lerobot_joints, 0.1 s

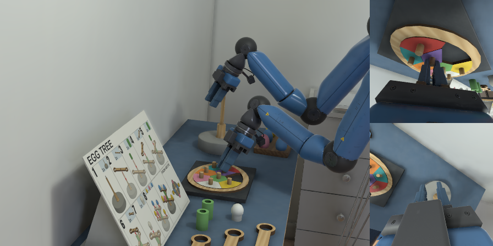R joints -4 26 109 0 -107 -39, 627 -178 204, 47 4 -88, 61 -73 30, 28. L joints -33 14 96 -29 -97 63, 533 43 47, 41 30 -86, -59 81 0, 13. Torso joints 606. Base. Camera 264 1714 686, 23 -93 -28, -97 -25 5
{"right_j1.pos": -3.9, "right_j2.pos": 26.4, "right_j3.pos": 109.0, "right_j4.pos": 0.3, "right_j5.pos": -107.3, "right_j6.pos": -39.3, "right_grip.pos": 30, "left_j1.pos": -33.4, "left_j2.pos": 14.0, "left_j3.pos": 95.9, "left_j4.pos": -28.6, "left_j5.pos": -97.4, "left_j6.pos": 62.8, "left_grip.pos": 14, "t1.pos": 605.6, "forward.pos": 0.0, "left.pos": 0.0, "turn_left.pos": 0.0}

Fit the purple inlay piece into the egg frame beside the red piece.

{"right_j1.pos": -3.9, "right_j2.pos": 26.4, "right_j3.pos": 109.1, "right_j4.pos": 0.3, "right_j5.pos": -107.4, "right_j6.pos": -39.2, "right_grip.pos": 30, "left_j1.pos": -33.4, "left_j2.pos": 13.9, "left_j3.pos": 95.8, "left_j4.pos": -28.5, "left_j5.pos": -97.4, "left_j6.pos": 62.8, "left_grip.pos": 30, "t1.pos": 605.5, "forward.pos": 0.1, "left.pos": -0.2, "turn_left.pos": 0.0}
